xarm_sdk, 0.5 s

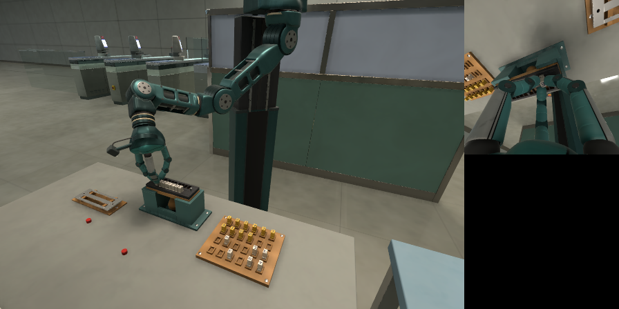R 314 -508 128, 2 9 -100, -99 12 -1, 9, tips 0 -12 153, 12 7 152, -11 7 152. Base. Camera 938 -493 486, -85 30 -43, 33 94 2
arm.set_servo_cartesian([313.7, -507.6, 128.4, -179.7, 5.0, -96.7])
arm.set_gripper_position(54)
arm.move_thumb(0.0, -12.1, 152.6)
arm.move_index(11.8, 6.8, 152.1)
arm.move_middle(-11.5, 6.6, 152.0)
base.move(0.0, 0.0, 0.0)

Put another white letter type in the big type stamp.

arm.set_servo_cartesian([313.7, -503.6, 125.5, -180.2, 0.1, -96.7])
arm.set_gripper_position(0)
arm.move_thumb(0.0, -8.2, 150.5)
arm.move_index(6.8, 3.8, 149.3)
arm.move_middle(-7.8, 4.8, 150.2)
base.move(0.2, 0.0, 0.0)
